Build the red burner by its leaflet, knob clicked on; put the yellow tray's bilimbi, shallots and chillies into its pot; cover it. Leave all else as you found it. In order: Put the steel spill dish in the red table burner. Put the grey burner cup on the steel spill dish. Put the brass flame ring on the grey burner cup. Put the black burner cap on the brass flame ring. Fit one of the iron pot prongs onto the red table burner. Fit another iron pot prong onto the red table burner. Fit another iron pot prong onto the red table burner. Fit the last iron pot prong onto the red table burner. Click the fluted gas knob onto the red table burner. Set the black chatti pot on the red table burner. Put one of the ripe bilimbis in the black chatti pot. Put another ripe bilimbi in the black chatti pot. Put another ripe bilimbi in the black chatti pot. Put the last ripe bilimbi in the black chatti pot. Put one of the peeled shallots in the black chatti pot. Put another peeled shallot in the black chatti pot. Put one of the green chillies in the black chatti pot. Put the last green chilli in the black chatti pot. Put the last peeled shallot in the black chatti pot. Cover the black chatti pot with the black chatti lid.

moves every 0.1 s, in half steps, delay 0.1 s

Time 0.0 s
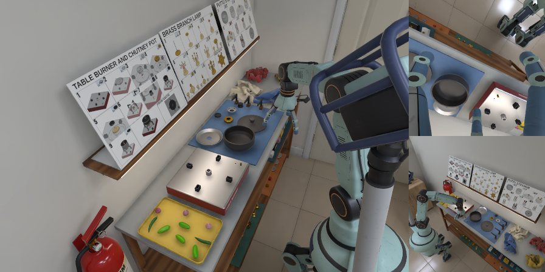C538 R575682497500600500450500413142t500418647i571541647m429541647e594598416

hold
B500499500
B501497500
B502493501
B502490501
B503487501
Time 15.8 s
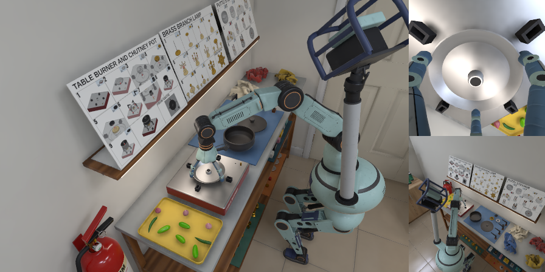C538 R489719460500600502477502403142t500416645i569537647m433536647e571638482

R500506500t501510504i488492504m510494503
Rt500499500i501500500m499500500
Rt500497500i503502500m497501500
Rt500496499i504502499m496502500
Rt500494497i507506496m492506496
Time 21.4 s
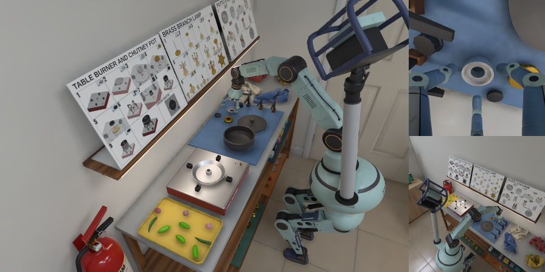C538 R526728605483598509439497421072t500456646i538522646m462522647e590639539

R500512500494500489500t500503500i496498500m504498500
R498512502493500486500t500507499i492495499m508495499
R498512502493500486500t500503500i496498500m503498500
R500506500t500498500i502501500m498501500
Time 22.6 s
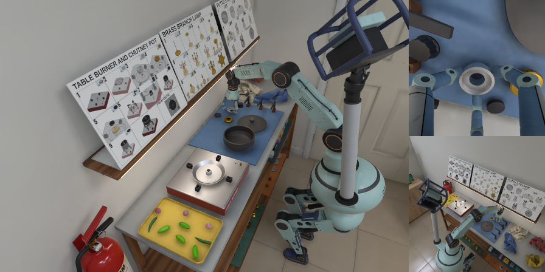C538 R526732605496600502439499421053t500466647i530517647m470517647e586647543

Rt500532485i462478476m538478476
hold
Rt500529486
hold
hold
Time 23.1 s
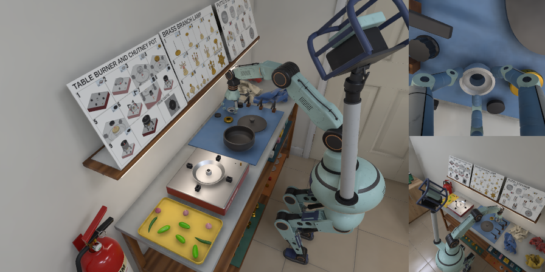C538 R526732605496600502439499421051t500468646i529517646m471517646e586647543

R500490500506500509500
R500478498510500520500
R505468497512500523500
R504464499512500521500
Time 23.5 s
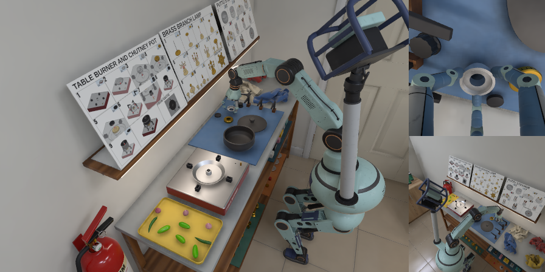C538 R526729605486599507439497421050t500468646i529517646m471517646e589642541

R500456500509500518500
R500446498507500514500
R499438494506500509500
R497438483m538479477
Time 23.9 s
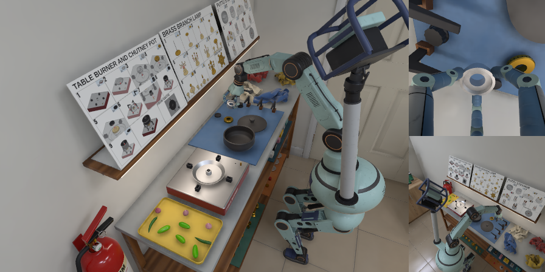C538 R526719605474596514439495421050t500468646i529517646m471517646e595632535

R487452452498500500500
R477468422495500493500
R473482403494500489500
R472492396494500489500
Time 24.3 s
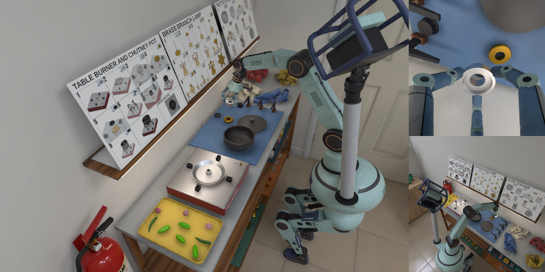C538 R522709593477596512439495421050t500468645i529517646m471517646e597626528

R472494396494500489500
R470494396492500488500
R470496396492500488500
R472496396492500488500
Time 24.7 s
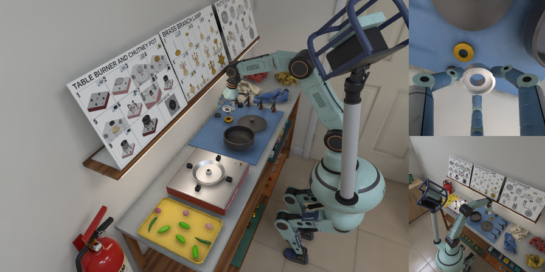C538 R517708570485599508438497421050t500468645i529517646m471517646e596623519

R473496394492500488500
R472496398492500488500
R470496396494498491500
R470496396495498493500i462479477m538479476
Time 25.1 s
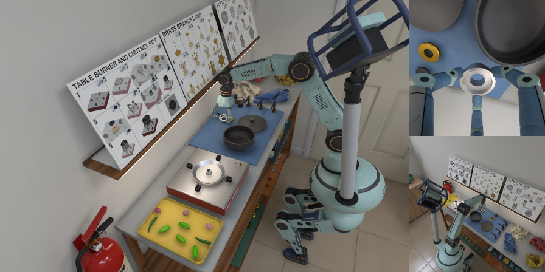C538 R511708546494600504438499421050t500468645i529517646m471517646e593623513

R472494396496500497500
R474496399
R473496394
R473496394
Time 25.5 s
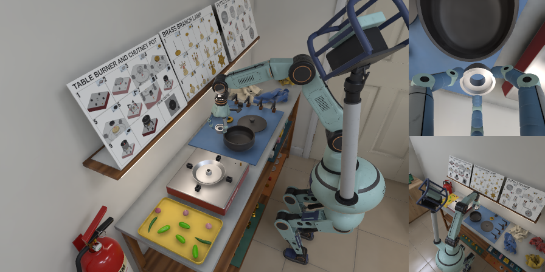C538 R505707523496600503438500421050t500468645i529517646m471517646e590623506

R473496394
R474496397
R472496396
R472496396
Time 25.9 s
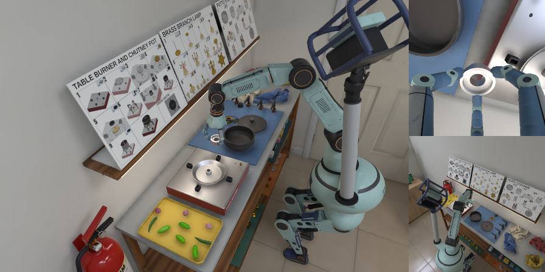C538 R500706500496600503438500421050t500468645i529517646m471517646e587624499

R473496394
R473496394
R472500396
R474504399
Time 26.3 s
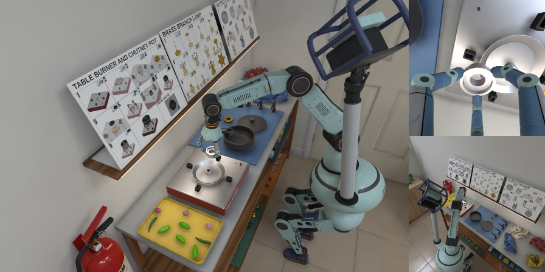C538 R494705477496600502438500421050t500468645i529517646m471517646e581628491

R478512418
R485518444
R493512472
hold
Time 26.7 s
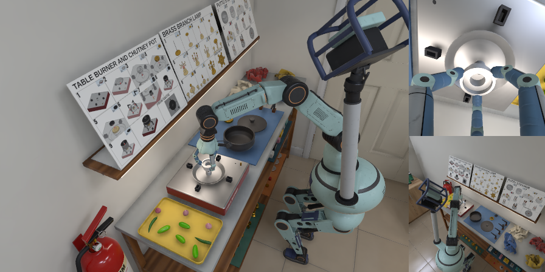C538 R490708462496600502438500421050t500468645i529517646m471517646e575634483

Rt500528488m539480476
hold
R500502502
R500508502498500500500
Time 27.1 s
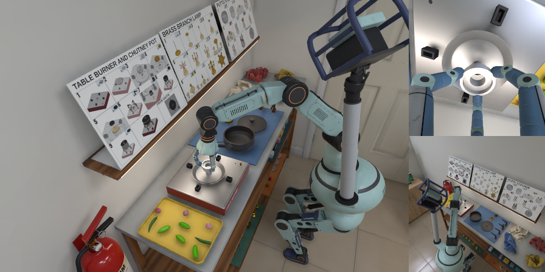C538 R490708461496600502438499421050t500468645i529517646m471518646e575634483

R500516502496500501500
R502518502
R502516502i461480476
R500520500
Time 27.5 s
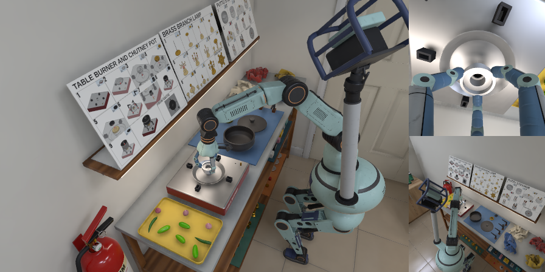C538 R490711462496600500439497421050t500468645i529517646m471518646e575634483

R498524500
R500520500
R500514500t500521492i469484485m531483484
Rt500507498i489494497m512494497
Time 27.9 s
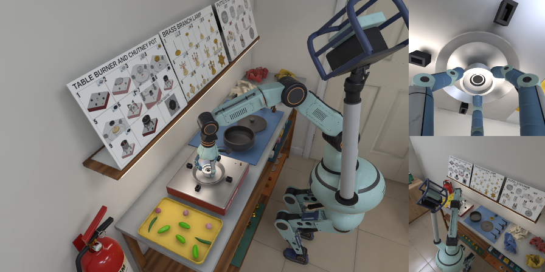C538 R490716461496600500438497421051t500469645i529517646m471518646e574634483

Rt500499500i501500500m499500500
Rt500497500i502501500m498501500
Rt500495500i504502500m496502500
Rt500493500i505503500m495502500
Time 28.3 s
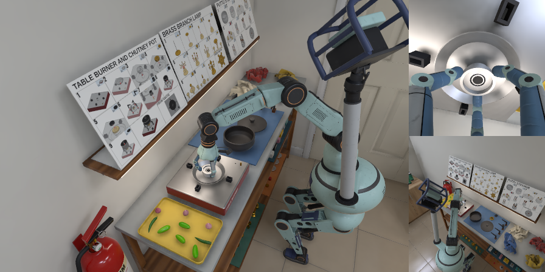C538 R490716461495600500438497421056t500466646i532519646m469519647e574635483

Rt500494501i504502500
Ri502501500
hold
hold
R500474502
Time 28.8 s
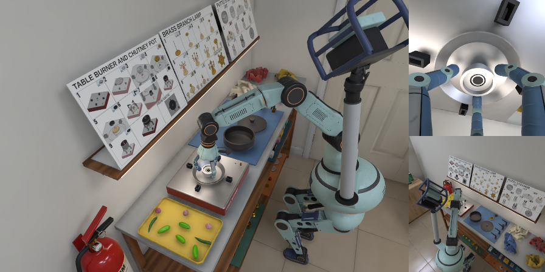C538 R490716461495600500438497421066t500459647i536521646m465521647e574635483

R500450508
R509450535
R517464567502500502500t500499500
R523482588
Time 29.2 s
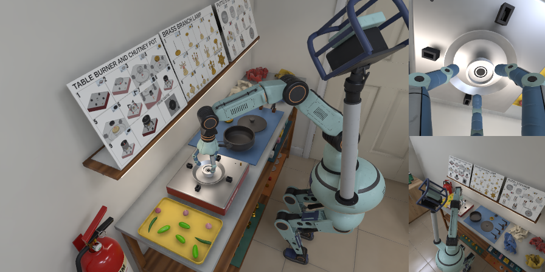C538 R490708465495600500438497421067t500459647i536521646m465521647e577632485

R525494599502500502500
R526502603
R526504603504500501500i501500500m499500500
R526506603504500501500
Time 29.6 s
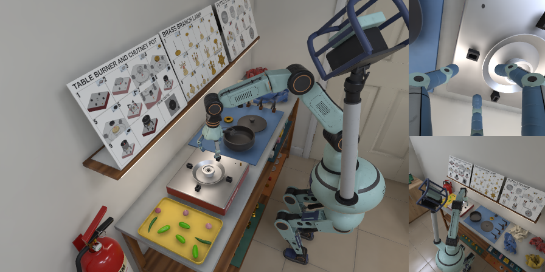C538 R495706485493600501439496421067t500458647i536521646m465521647e584626494

R526506601504500503500
R526506601
R526506603504500503500t500499500i501501500m499501500
R525506599
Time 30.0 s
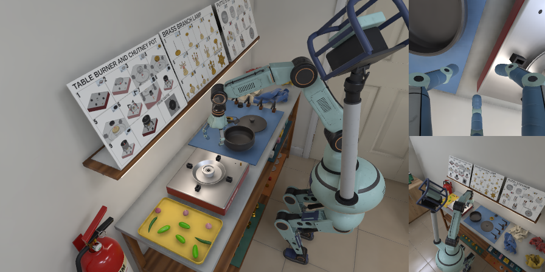C538 R501708508492600502439497421068t500458647i536521646m464521647e589622501

R528506602
R526506601504502503500
R524506601t500499500i501501500m499500500
R527506599504500503500
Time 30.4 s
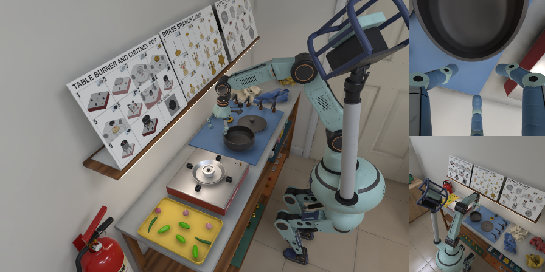C538 R506709531490599504438496421069t500457647i537521646m463521647e593621507

R526508601i501500500
R525510599504500501500
R526516601504500503500
R525526597504500503500
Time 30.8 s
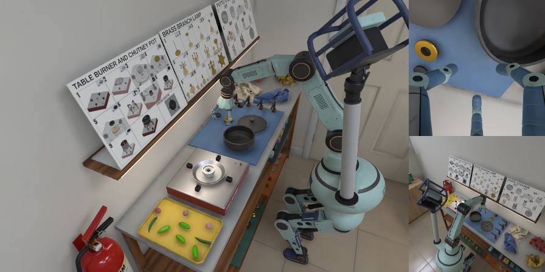C538 R512711553488599505439497421071t500457647i538522646m463521646e594623514

R524536593504500503500
R521542586505500505500
R522542582505500507500
R518540563502502502500
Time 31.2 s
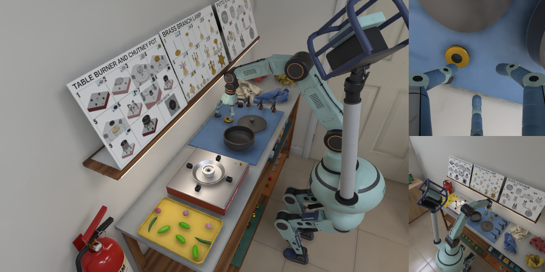C538 R516718573485599507439497421071t500457647i538522646m463521646e592627522

R512538543500502498500
R504524521501500496500
hold
hold
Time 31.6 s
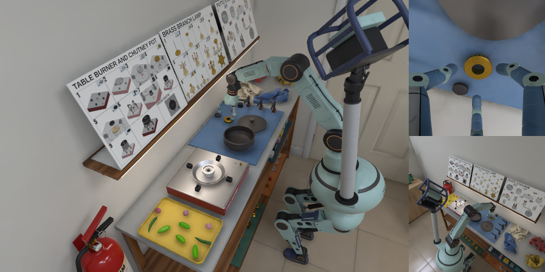C538 R519726584485599507439497421071t500457647i538521646m463521646e590631528

hold
R498512500497500495500
R498524500494500489500
R498528502491500484500
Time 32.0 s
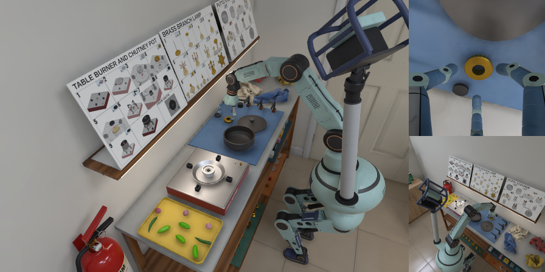C538 R519727584487599507439497421071t500457647i538521646m463521646e589632529

R498526500491500484500t500501500i499500500m501499500
R498524500493500486500m501500500
R498522500496500491500
R500514500
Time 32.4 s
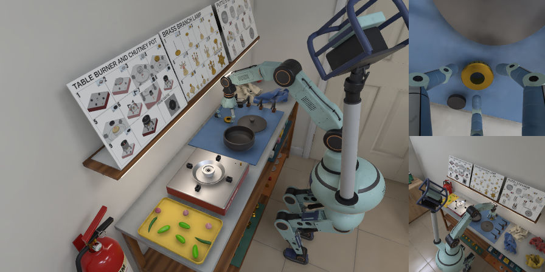C538 R519732584498600501438500421070t500457647i537522646m463521647e584640533

hold
hold
Rt500506500i495497500m505497500
Rt500512500i490494500m510494500
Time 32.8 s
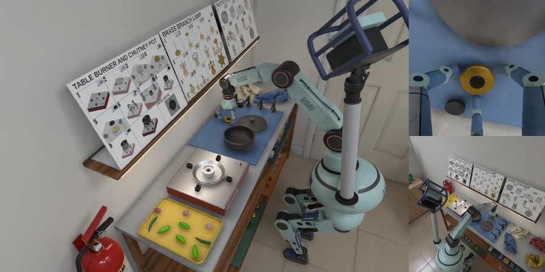C538 R519734584500600500438500421070t500457647i537522646m463521647e583641533

Rt500512500i490494500m510494500
Rt500511500i490494500m510494500
Rt500506498i493496498m507496498
Rt500518492i478487490m523487489
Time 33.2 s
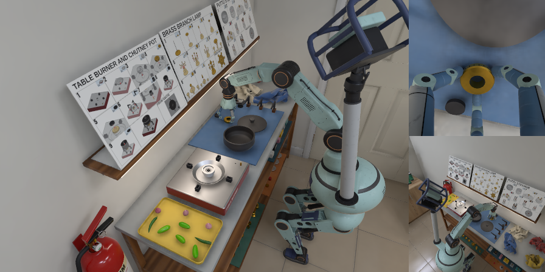C538 R519734584500600500438500421053t500466648i530518647m470518648e583641533

R498502500t500529486i465479479m536479478
Rt500532484i462478476m538477475
Ri463479477m537478476
hold
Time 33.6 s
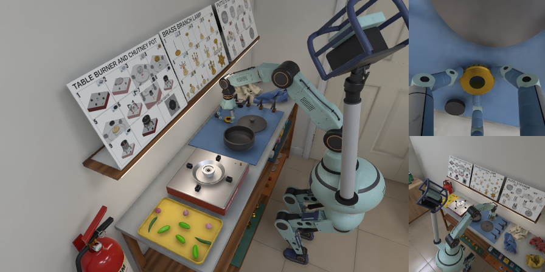C538 R519734584500600500438500421051t500468646i529517646m472518646e583641533

Rm536477476
Rt500530486
hold
R500496500502500502500
R500480498504500509500
R501464494509500516500
R499464484509500516500
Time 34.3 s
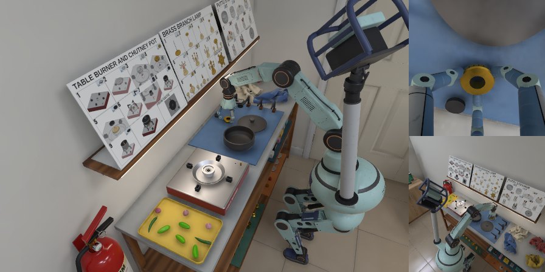C538 R519734584498600501438500421051t500468646i529517646m472518646e584639532

R494468470506500511500
R486460448503500507500
R482450427503500505500m536476477
R479442412500500500500
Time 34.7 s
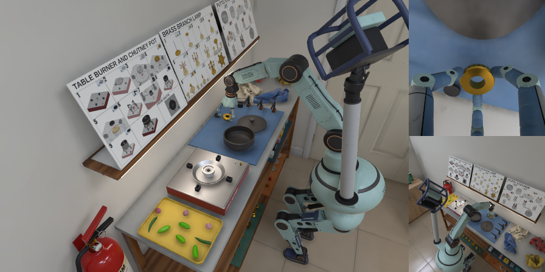C538 R517725577488599506438497421051t500468646i529517646m472518646e590630525

R478442410497500495500
R476450409495500493500
R475458405495500493500
R473472401496500491500
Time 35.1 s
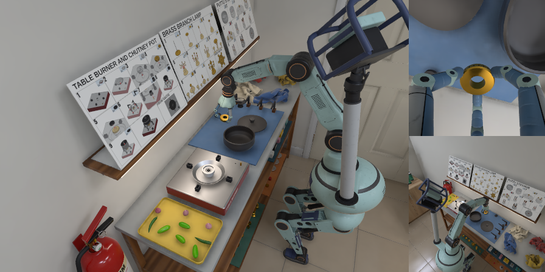C538 R513713557490599506438498421051t500468646i529517646m471518646e592624516

R470486396494498489500
R471492392492500488500
R473492394492500490500
R473492392
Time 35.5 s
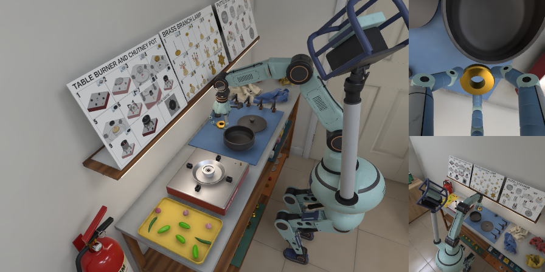C538 R507709534497600502438500421051t500468646i529517646m471517646e589624509

R473492394498500498500i463480477m536475476
R473492392
R473492394
R473492392
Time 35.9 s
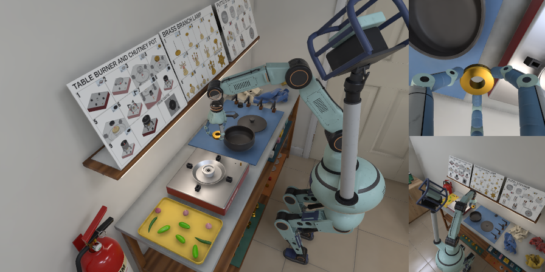C538 R501708511500600501438501421050t500468646i528517646m471517646e585626502

R475492395
R473494392
R473492392
R475496395
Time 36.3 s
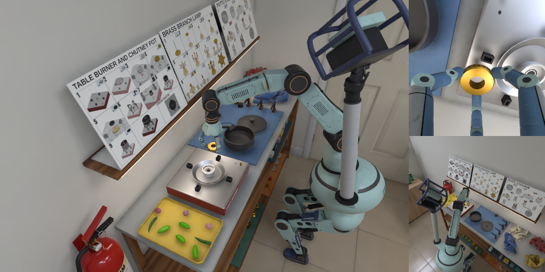C538 R496706487500600501438501421050t500468646i528518646m470517646e581629494

R474500397i465478478m537477476
R478508418
R486516440
R494512470
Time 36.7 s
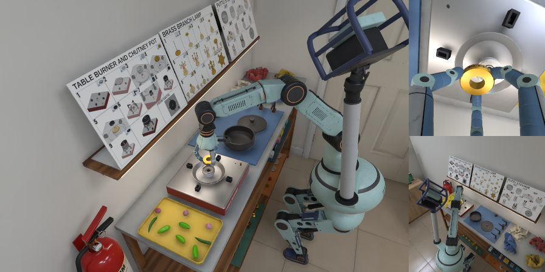C538 R490707465501600501438501421050t500467646i528517646m471517646e574635484

hold
hold
hold
R500506500500500502500
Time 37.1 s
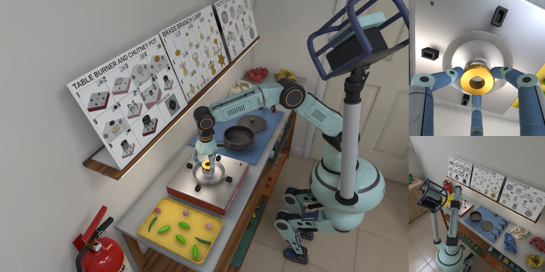C538 R490708462500600500438500421050t500467646i528517646m471517646e573636483

R500514498
R502516500
R502514500
R500510500
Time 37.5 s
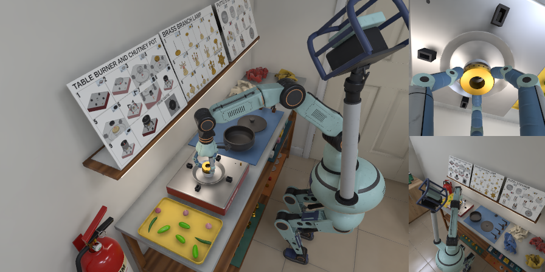C538 R490711461500600500438500421050t500467646i528517646m471517646e573636483

R500510500t500524490i472483485m529481484
Rt500508498i490494497m511493497
R500502500t500499500i501500500m499500500
Rt500497500i502501500m498501500
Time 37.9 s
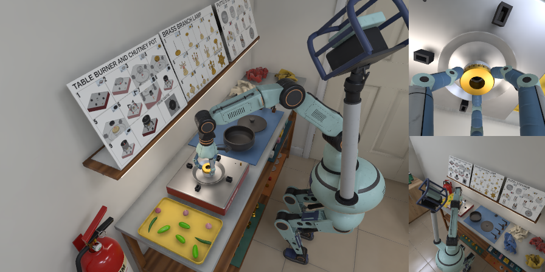C538 R490713461499600500438500421051t500467646i528517646m470517646e573636483

Rt500495500i504502500m496502500
Rt500494500i505503500m495503500
Ri505502500
Rm498501500
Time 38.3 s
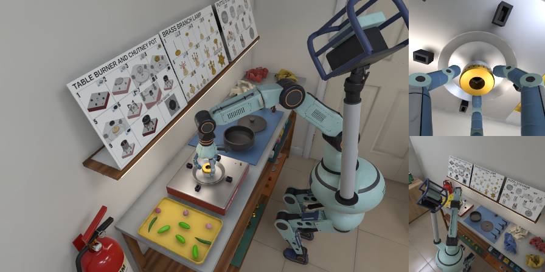C538 R490713461499600500438500421061t500462646i533519646m466519647e573636483

hold
hold
R500474502
R501448506
R505440527502500502500t500505499i493496499m507496498
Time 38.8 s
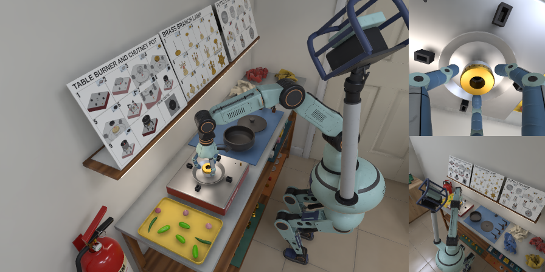C538 R490711461500600500438500421066t500459646i536520646m464520647e573636483

R509450555503500505500t500504500i497498500m504498500
R512470582503500507500t500504501i496498501
R514492599505500507500t500506499i492495498m508495498
R515504605505500507500t500503501i497498501m503498501
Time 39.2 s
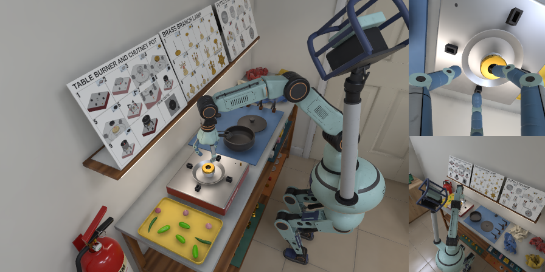C538 R491701473496600502438499421058t500463646i532518646m468518646e579630488

R515508605504500509500t500507499i492495498m509495498
R517510608506500509500t500516495i482490493m519490493
R517512606507500507500t500504501i497499501m503498501
R515512607505500507500t500499501i503502502m497502502
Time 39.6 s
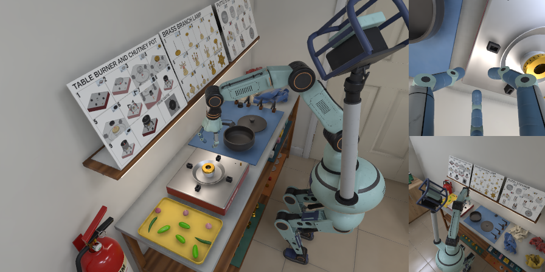C538 R494702493490599504439497421043t500469646i525514645m475514645e586624496

R515512607504500509500t500502501i498499501m502499501
R516514603506500509500t500503501i500500502m500500502
R517512606506500509500t500507498i492495497m509495497
R517512608507500507500t500501501i499500501m500500501
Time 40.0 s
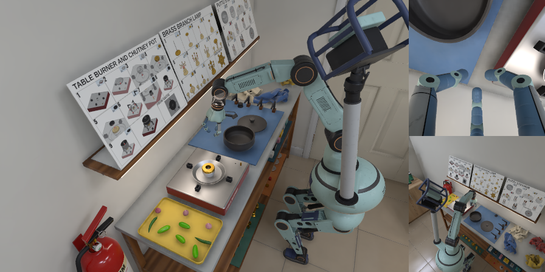C538 R497705520483598508439496421029t500476646i519511645m482511645e591622503

R515514605507500507500t500505498i493496497m507496497
R515516605506500509500t500513495i484491492m516491492
R516518603504500509500t500502501i499499502m501499502
R517522606506502509500t500499503i503501504m497501504
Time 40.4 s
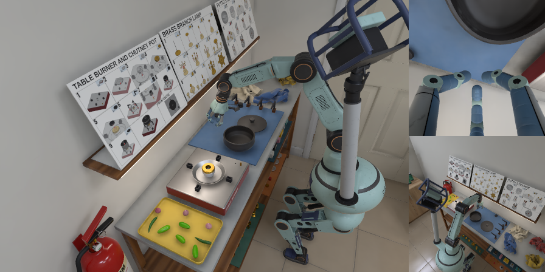C538 R500708543477597511440495421014t500483644i512507643m489507643e593622509

R516526603507502507500t500497504i505503505m496502505
R514526601507500507500t500502501i499500502m501500502
R516526603506500509500t500505500i497498500m504498500
R516526601506500509500t500505500i496498500m504498500
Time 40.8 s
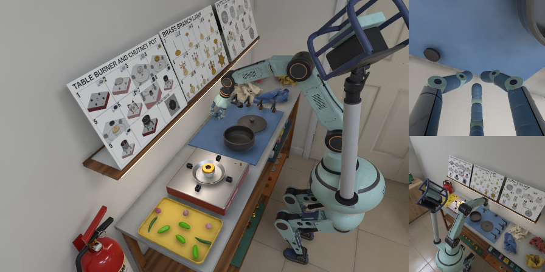C538 R503714566471594515440494421015t500484647i513508646m488507646e592625517

R514524593504500509500t500505500i496497500m504497500
R510518571503500507500t500505500i496498500m504498500
R507512546t500505500i496498500m504497500
R503506523t500505500i495498500m504498500
